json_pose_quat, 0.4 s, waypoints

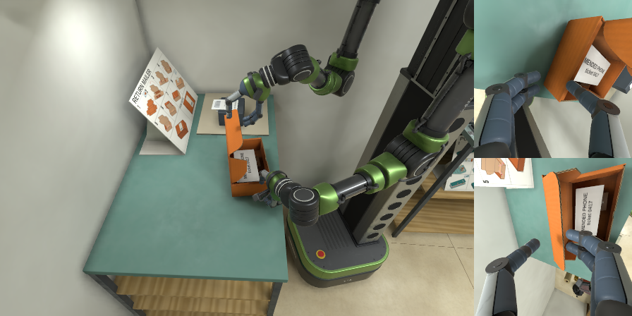R 556 -9 1124, 44 -4 -90, -89 9 -44, 41, tips 0 -30 146, 12 28 147, -12 28 147. L 494 139 923, 12 -53 -84, 23 -81 54, 40, tips 0 30 146, 12 -28 147, -12 -28 147. Base. Camera 673 651 1646, -11 -68 -73, -98 18 -2
{"right": {"position": [0.556, -0.009, 1.124], "rotation": [0.154, -0.652, 0.723, -0.168], "gripper": 0.041, "thumb": [0.000, -0.030, 0.146], "index": [0.012, 0.028, 0.147], "middle": [-0.012, 0.028, 0.147]}, "left": {"position": [0.494, 0.139, 0.923], "rotation": [0.280, 0.951, 0.128, 0.026], "gripper": 0.040, "thumb": [0.000, 0.030, 0.146], "index": [0.012, -0.028, 0.147], "middle": [-0.012, -0.028, 0.147]}, "base": [0.000, 0.000, 0.000]}

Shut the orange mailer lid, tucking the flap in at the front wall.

{"right": {"position": [0.593, -0.011, 1.109], "rotation": [-0.023, -0.676, 0.737, 0.019], "thumb": [0.000, -0.029, 0.146]}, "left": {"position": [0.493, 0.138, 0.914], "rotation": [0.269, 0.954, 0.134, 0.020], "gripper": 0.024, "thumb": [0.000, 0.018, 0.144], "index": [0.012, -0.027, 0.146]}}
